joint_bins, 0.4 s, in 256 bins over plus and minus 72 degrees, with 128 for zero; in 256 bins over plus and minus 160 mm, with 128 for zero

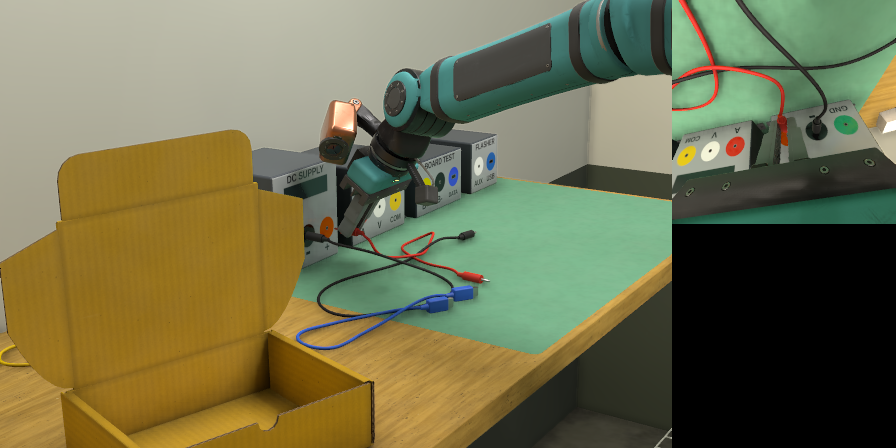R joints 9 -5 115 16 41 -28, 685 -49 909, 53 9 -84, -17 98 0, 11. Base. Camera -362 971 1340, 70 -66 -28, -69 -72 -2

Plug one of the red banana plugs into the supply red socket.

128 128 128 128 128 128 0 128 128 128
